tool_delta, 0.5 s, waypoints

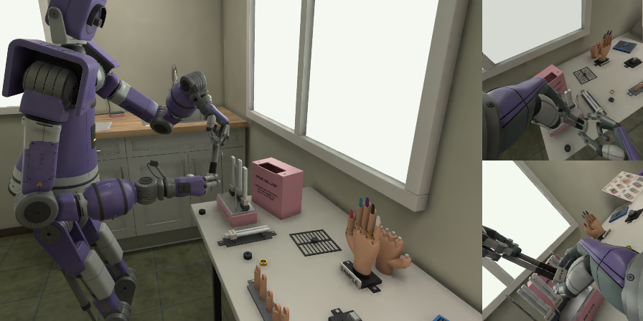R -103 422 1030, 54 16 83, 84 -12 -53, 27, tips 15 24 124, 24 66 125, 6 66 125, -10 41 59. L -90 315 1077, -15 93 -34, -96 -22 -19, 0, tips 16 -46 122, 24 -52 125, 4 -60 127, -10 -43 56. Base. Camera 607, 0 33 94, 100 0 0

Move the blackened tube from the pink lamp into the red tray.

R500500500500500500485t501518496i499491497m500492497r500502497 L501500486500500500525t499520502i500481500m502485499r500502505 B500500500
